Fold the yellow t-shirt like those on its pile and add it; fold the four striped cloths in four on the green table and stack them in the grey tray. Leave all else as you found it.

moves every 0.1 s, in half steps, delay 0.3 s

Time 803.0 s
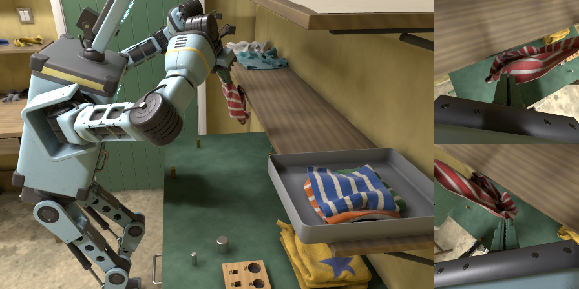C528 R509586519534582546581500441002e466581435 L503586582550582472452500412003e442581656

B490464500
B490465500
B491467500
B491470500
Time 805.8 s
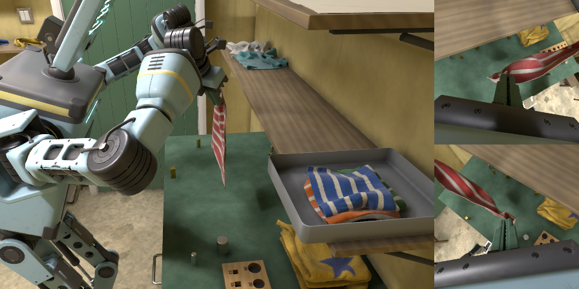C528 R502586473534582546581500441002e458581387 L495586536550582472452500412003e434581608

hold
hold
hold
hold
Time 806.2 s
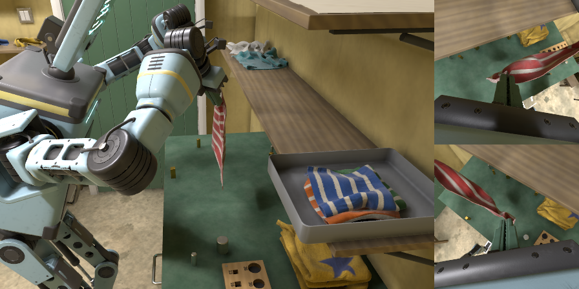C528 R502586473534582546581500441002e458581387 L495586536550582472452500412003e434581608

hold
hold
hold
hold
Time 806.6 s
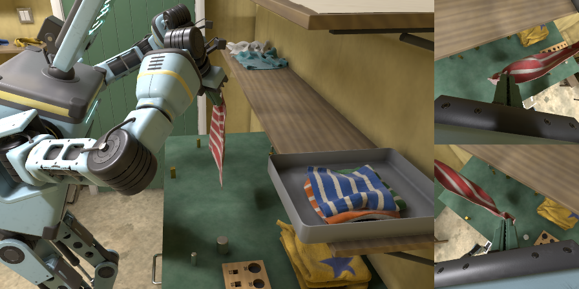C528 R502586473534582546581500441002e458581387 L495586536550582472452500412003e434581608

hold
hold
hold
hold
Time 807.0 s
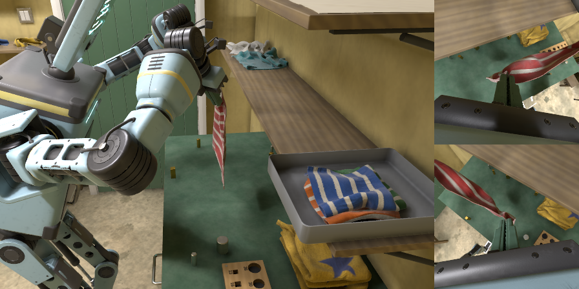C528 R502586473534582546581500441002e458581387 L495586536550582472452500412003e434581608

hold
hold
hold
hold
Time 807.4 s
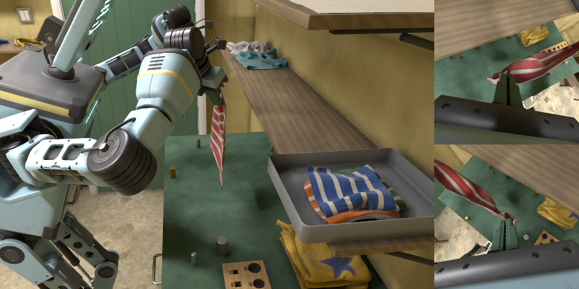C528 R502586473534582546581500441002e458581387 L495586536550582472452500412003e434581608

hold
hold
hold
hold
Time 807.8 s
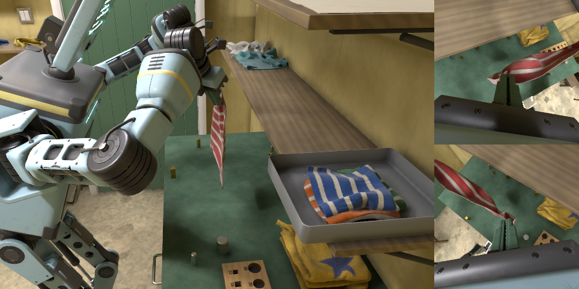C528 R502586473534582546581500441002e458581387 L495586536550582472452500412003e434581608

hold
R496504500 L496504500
R492510499498498502500 L492510501502498502500
R488516497 L486516500502498504500
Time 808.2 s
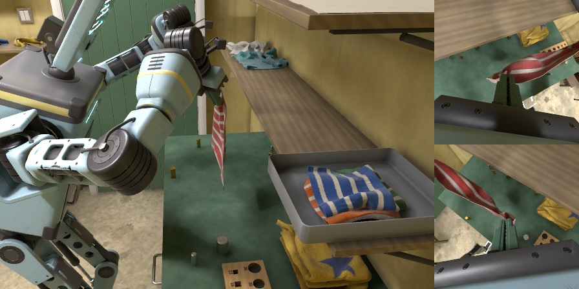C528 R502586473534582546581500441002e458581387 L495586536550582472452500412003e434581608

R484520496496498504500 L482522500502498504500
R478526495496498504500 L478528499504498504500
R476530497494498503500 L476532501503498506500
R476532495493498505500 L474536501503496508500
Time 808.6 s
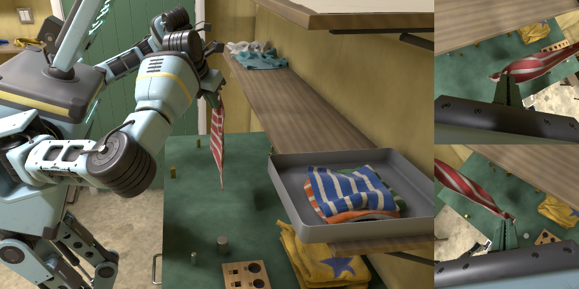C528 R500589473532583545581500442002e458582386 L493589536549583473453500412003e434582609

R474532495493496505500 L474536501503496508500
R474532495493496505500 L474534499505498507500
R476532495493498505500 L474534499505498507500
R476532495496498504500 L474536499503496508500
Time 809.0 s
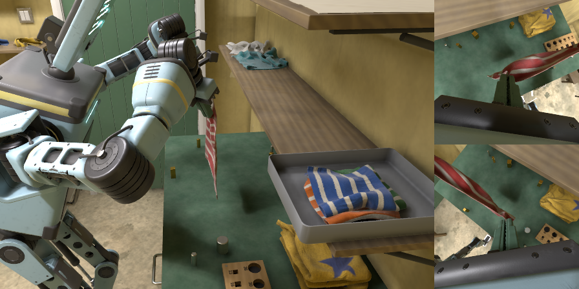C528 R495595472529586542582500443002e457584385 L488596536546586477455500411003e433584611

R476534495496498504500 L474536499503496508500
R476534495493498505500 L476536499503496506500
R476534495493498505500 L476536501503496506500
R476534497493498505500 L476536501503496508500
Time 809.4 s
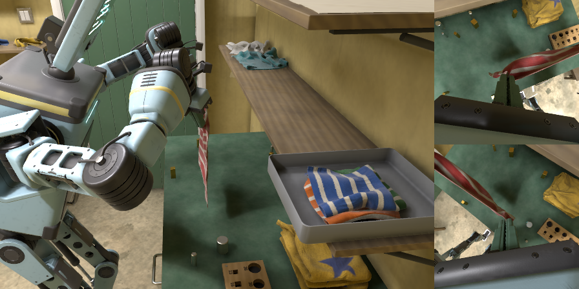C528 R489602471526588539583500445002e457586383 L482604536541589480457500410003e432586612

R476534495493498505500 L476536499503496508500
R476534495494496503500 L476536499503496506500
R478534495494496503500 L476536499503496506500
R480528496494498503500 L480532500503498506500
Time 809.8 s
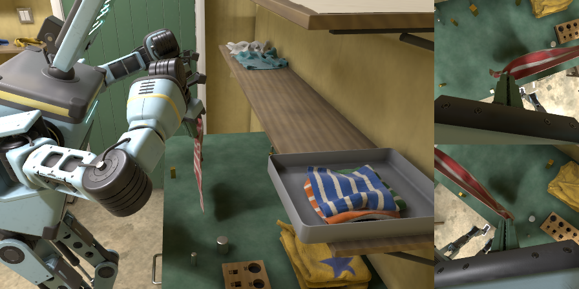C528 R484610470522591534584500446002e457589382 L477612536537591484460500408003e432589613

R484524496496500504500e498500496 L484526500501498506500e496500502
R488518497496500504500 L488518501502498504500e498498502
R492512499 L492512501502498502500
R496506500 L496506500
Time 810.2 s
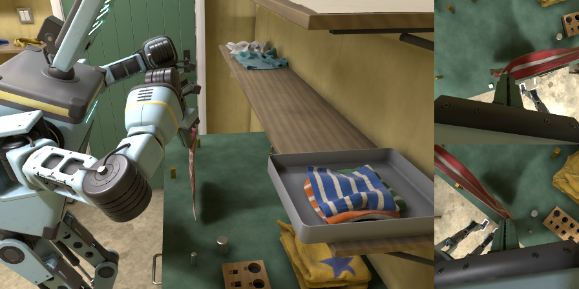C528 R479617469519593531585500447002e456591381 L472619536533593486462500407003e432592613

hold
L500500500
hold
hold
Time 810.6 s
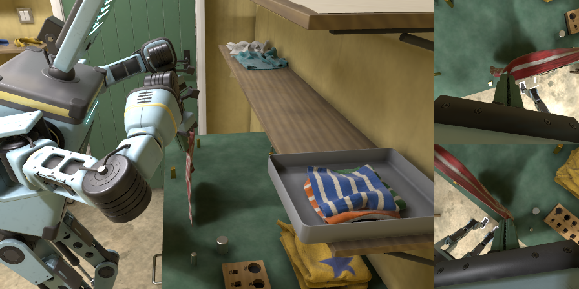C528 R478619469518594529585500447002e456591381 L470621536532594487463500407003e431592614

hold
hold
hold
hold
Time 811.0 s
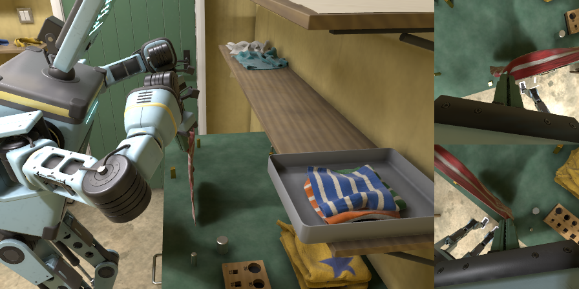C528 R478619469518594529585500447002e456591381 L470621536532594487463500407003e431592614

hold
hold
hold
hold
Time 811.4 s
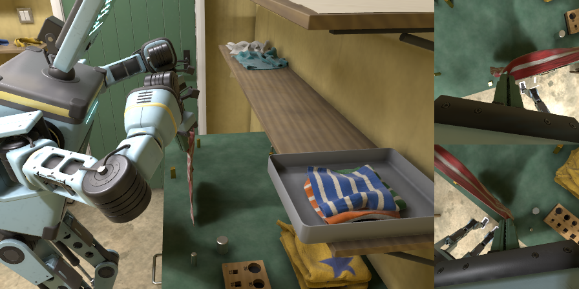C528 R478619469518594529585500447002e456591381 L470621536532594487463500407003e431592614

hold
hold
hold
hold
hold
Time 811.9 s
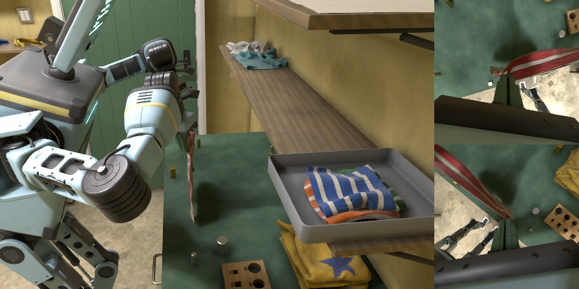C528 R478619469518594529585500447002e456591381 L470621536532594487463500407003e431592614

R500502500 L500506500
R500506502 L500514500
R500508504 L500524502
R501510506 L502530502
R503514506 L504538502500498500500
R507520505500502500500 L506542503
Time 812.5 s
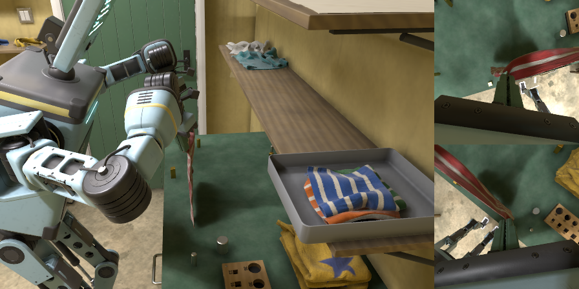C528 R478620469518594529585500447002e456591381 L471623536532594487463500407003e431592614

R518524504502502498500 L514542502500498498500
R526524503504502496500 L522538503498496496500
R532526502506502497500 L530534504499496494500
R536526504506502497500 L536528504499498494500
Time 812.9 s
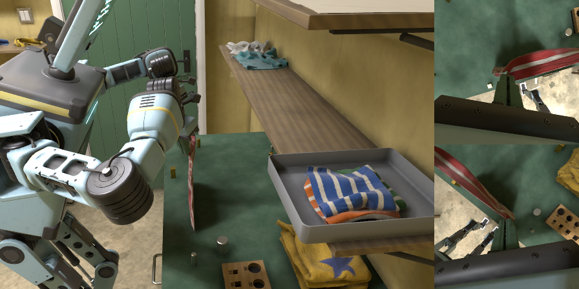C528 R479623471518594529584500446002e457593382 L472632536532594487464500407003e431597615

R538528502504504496500 L536528504499498494500
R538528502504502496500 L534528504499498494500
R536528504504502496500 L534526504498498496500
R536528504502502496500 L534526504498498496500
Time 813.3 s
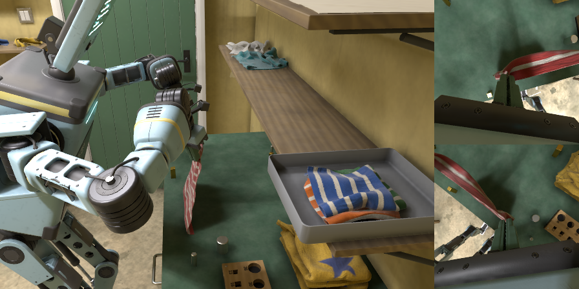C528 R487629471521592533583500445002e457597381 L479639537536592487466500406003e431602615

R534530504502502496500 L534528504498498496500e500510498
R534530502504502498500 L532528506498498496500
R534530502504500498500 L532528504
R532534502502500498500 L530532504500498498500
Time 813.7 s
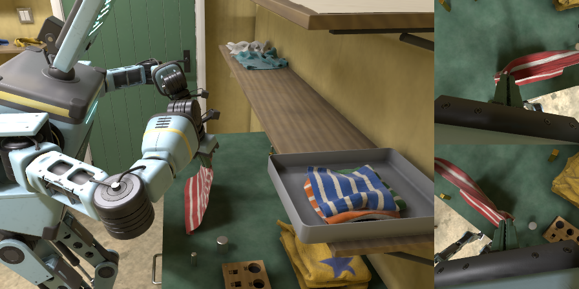C528 R495636472524591535583500444002e458602382 L486645538540591486468500405003e432606614

R532532504502502496500 L532528504500498496500
R532532504 L530528504498500496500
R532530504502500498500 L530528504498500496500
R532532504502500498500e503510506 L530530504
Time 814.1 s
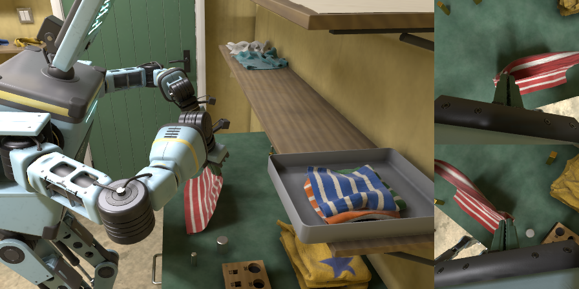C528 R502643473525590537582500443002e458605383 L493651539541590487469500405003e432608613

R534532502502502496500 L532528506500498498500
R534530502502502496500 L532528506498498496500
R532532504502502498500 L532528504498498496500
R532532504504502498500 L532526504
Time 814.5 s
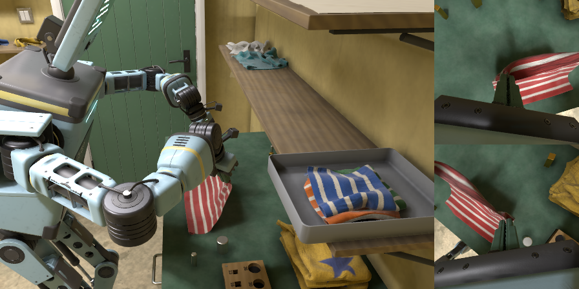C528 R509650474527589538582500442002e459609384 L500658539543589486469500405003e433612612

R534530502 L532526504500498496500
R534530502502500496500 L530526504
R534530504502500496500 L530526504498500496500
R532532504502502498500 L532526506498498496500
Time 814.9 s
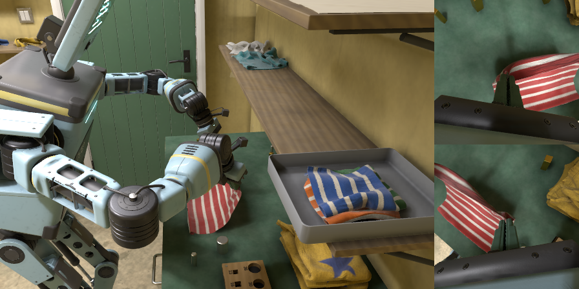C528 R516657474528587540581500441002e460612387 L507664540546588486470500405003e435615610

R532532504504502496500 L530526504498498496500
R532532502504502496500 L530526504498498496500e507508491
R532534502504502496500 L530526504498498496500
R534530504504502496500 L530522504499498494500
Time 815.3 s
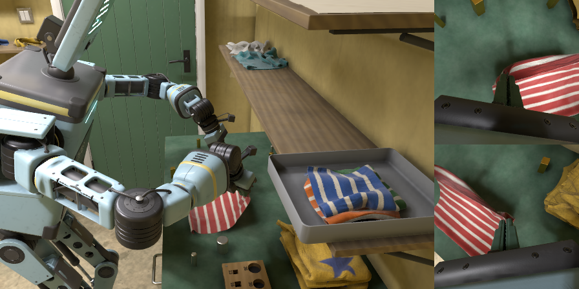C528 R524664475530586541581500441002e461616390 L514670541548586486471500404003e436619607

R538526504504502496500 L534520504499498494500
R538522502505502495500 L536518504499498494500
R536514502505502495500 L534510504499498494500
R532508502504504496500 L528506503499498494500
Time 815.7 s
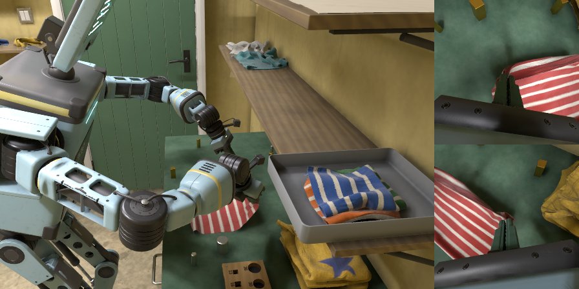C528 R531671476533584544580500440002e462621393 L521675542552584485472500404003e438621605

R524504503 L520504502
R518502502502500498500 L514504504500498498500
L508500501500498498500
L504500500
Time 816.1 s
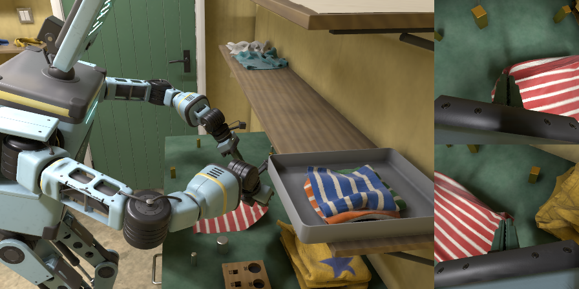C528 R538674477536581546578500438002e463623398 L528677542555582485474500403003e439623601

R500500500
hold
hold
hold
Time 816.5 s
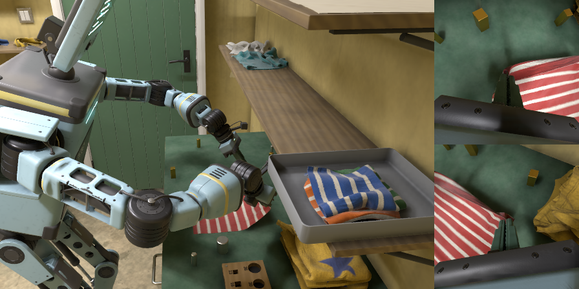C528 R540674477536581547579500438002e464624399 L529678543556581485475500403003e440624600

R492498497 L494498499
R484498498498500500500 L486498498500500502500
R476498497496500502500 L478496499502500504500
R470496496496498502500e496488481 L474496501501500506500
R460496497496496504500 L468496498501500508500
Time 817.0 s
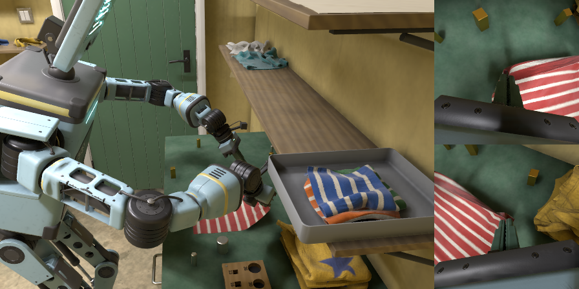C528 R539674477536581546579500438002e464624399 L528677542556582485474500403003e440624601

R452498496495496505500 L460498497503500508500
R448500496495494505500 L458498497503498508500e492488513
R448504496494492503500 L458502499503498508500
R450508496493492505500 L458504497503498508500
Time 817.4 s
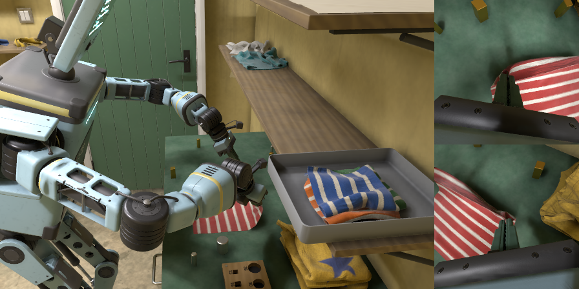C528 R532674476534583544580500439002e463622395 L522677542552584486474500403003e438623603

R450512496493490505500 L458510497503498510500
R450512496493488505500 L460508497501498508500
R450512496493488505500 L458510497501498508500
R450514496491488505500 L458512497503500510500
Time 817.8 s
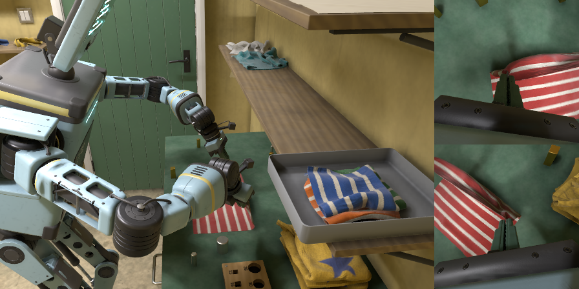C528 R521675475529586542583499444002e460621390 L512677541547588488476500403003e437622606

R450518496491486505500 L458514497503500510500
R454522499493486505500 L460516497503498510500
R454524497494486503500 L460520497503498510500
R454524497492486503500 L462520498503498510500
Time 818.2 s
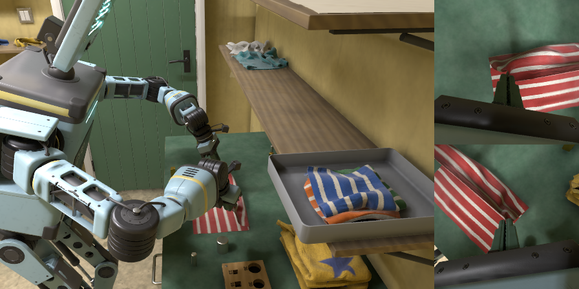C528 R509678475522589539588499452002e459621387 L503680541541591490476500403003e435622607

R456524497492486503500e498498496 L462520498501498508500
R456524497491486505500 L462522498501498508500e496502504
R456524497491486505500 L464522498503498510500
R462522498492488503500 L470518496503498510500
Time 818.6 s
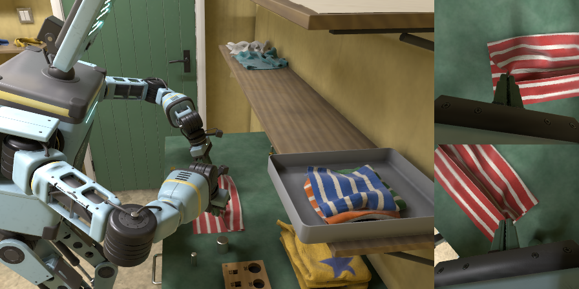C528 R499683474516592536592499461002e457623385 L495684540534594492478500402003e434624608

R470520496494492501500 L474520497501498508500
R478514497496494502500 L482514498502500504500
R484510498496496502500 L488508501502500504500
R490506501 L494504499
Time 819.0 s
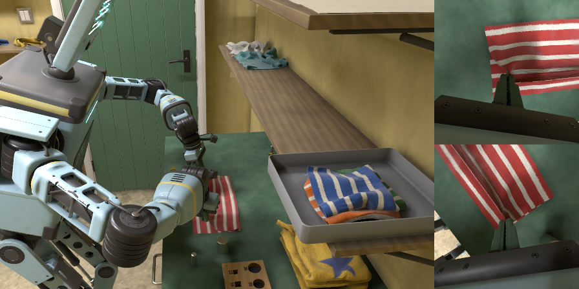C528 R491688473511594531595499470002e457623385 L487688540527596494479500402003e433625608

hold
R500500500
L500500500
hold
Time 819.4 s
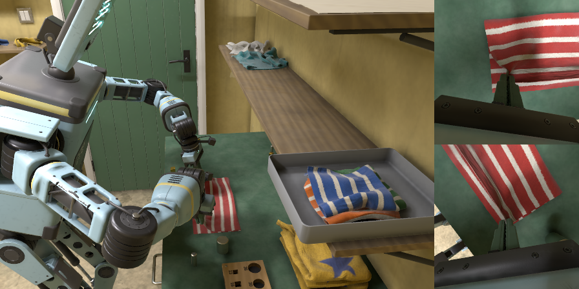C528 R488690473509595529596499472002e457624385 L485690540525597495480500402003e433626608

R500502500500498500500 L498502500
R498504500 L496502500500498500500
R494508499 L492504499
R492510499500498500500 L490506499500496500500
R490512497 L488508499500496502500
R490514497500496502500 L488508499500496502500
R490514499498496502500 L486510500502496502500
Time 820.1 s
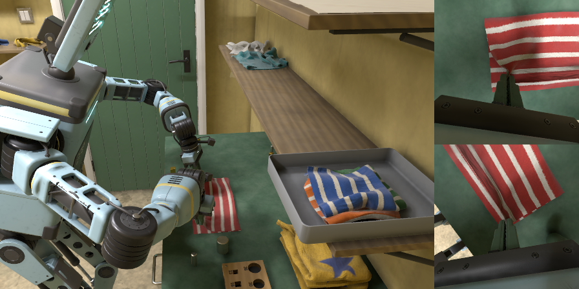C528 R487691473509595529596499473002e457624385 L484691539525597495480500402003e432626608

R490514499 L486510500502496502500
R490514499500498500500 L488508499500496502500
R492512497500496500500 L490506499500496502500
R494508497 L494504499
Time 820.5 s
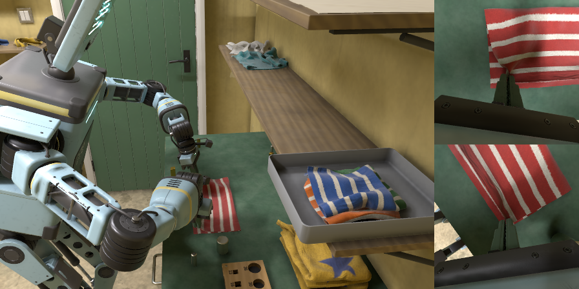C528 R485694472507595529597500475002e456626385 L481693539524597496484500401003e432627609

R496504500 L496504500500498502500
hold
hold
R500500500
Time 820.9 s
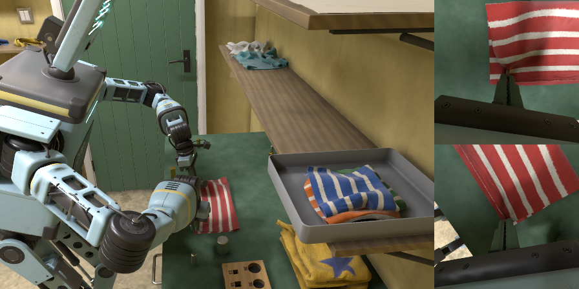C528 R483696472507596529597500477002e455627385 L479694539523597497486500401003e431628608

hold
R500500500500500500510 L500500500500500498504
R500500500500500500505
R500500500500500500506 L498500504500500500507
L499498506
R500500500500500500513 L499498506500500500512
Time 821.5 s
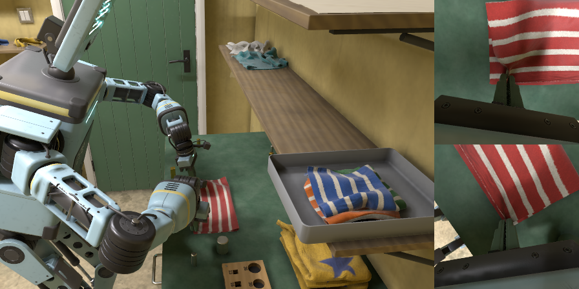C528 R483696472507596529597500477003e455627385 L479694539523597497487500401004e431629608

L499498506
R500498500500500500506 L499498508500500500507
L499498508
R500500500500500500503 L499498508500500500504
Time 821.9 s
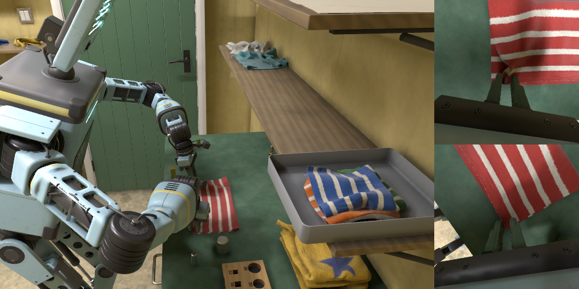C528 R483696472507596529597500477017e455627385 L479694540523597497487500401023e431628609

R500500500
L500498502
hold
hold
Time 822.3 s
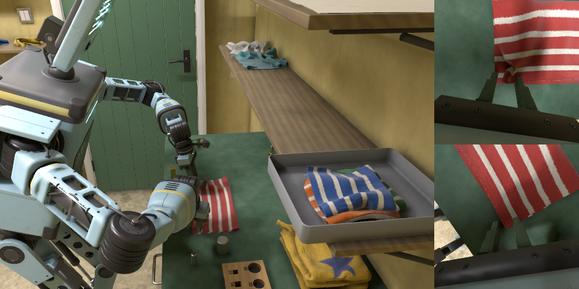C528 R483696472507596529597500477026e455627385 L479694542523597497487500401034e430628610

hold
R500492500 L500492500
R500486500500500500503 L500482500
R500478500500502500500 L500472500
R500474500500506500500 L500470500500498502500
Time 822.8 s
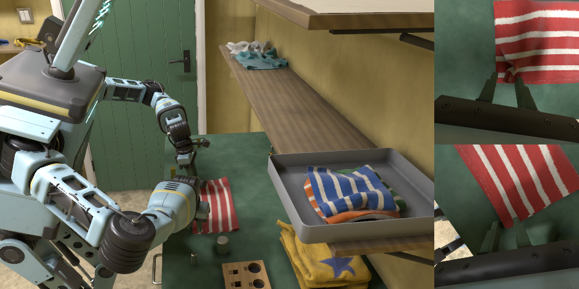C528 R483696472507596529597500477026e455627385 L479693542523597497487500401034e430628611

R502474500502516498500 L502470500502498504500
R502476500504526498500 L502474500501498506500
R500478502504530498500 L504478498501496506500
R500480502504530496503e498494496 L507478495501496506500e515482492
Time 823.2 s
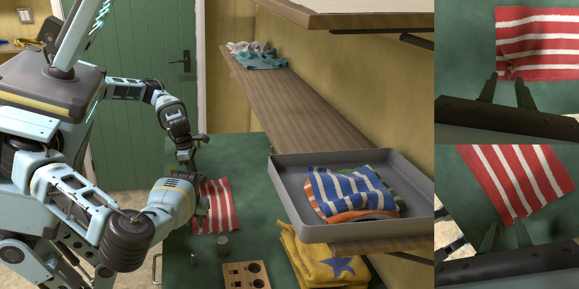C528 R483692472508595529597500475029e455625384 L479688542523597497487500401034e430626611

R500482502504530496500 L509480495499496506500
R502484504504530498500 L513484493499496506500
R500486504504530498500 L515486494501496506500
R500486504504530496500 L515486492501496506500
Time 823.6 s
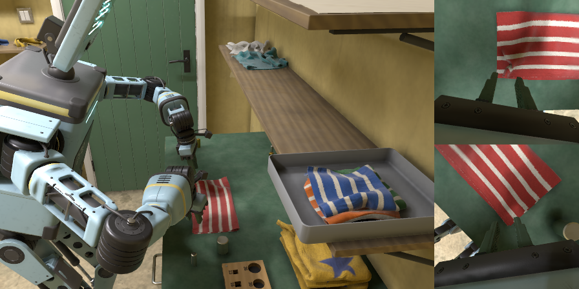C528 R483687472516594529589499455031e455624382 L479683541518598498490500401034e432622610

R498488504504532496500 L517488490501496506500
R497490506502532496503 L521490490501496506500
R497490506504530496500 L523492489501496506500
R495494505504528498500 L523496489499496506500
